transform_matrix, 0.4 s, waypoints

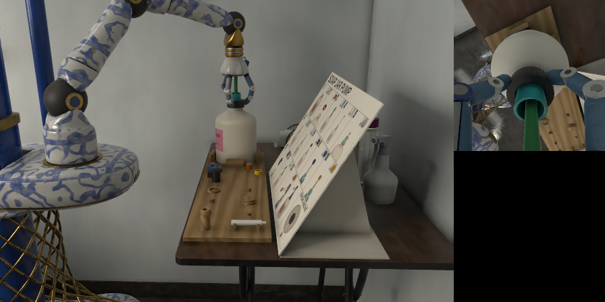R 507 293 217, 1 2 -100, 59 -81 -1, 50, tips 0 -33 145, 34 13 145, -25 17 143. Base. Camera 545 -1135 476, -4 96 -29, 100 4 -1
matrix: 0.807 0.591 0.010 0.507 0.591 -0.807 0.019 0.293 0.019 -0.010 -1.000 0.217; gripper: 0.050; thumb: 0.000 -0.033 0.145; index: 0.034 0.013 0.145; middle: -0.025 0.017 0.143
base: 0.000 0.000 0.000

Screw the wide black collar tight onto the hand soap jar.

matrix: 0.760 0.650 0.008 0.509 0.650 -0.760 0.017 0.293 0.018 -0.008 -1.000 0.216; gripper: 0.035; thumb: 0.000 -0.006 0.134; index: -0.004 -0.004 0.126; middle: 0.004 -0.002 0.126
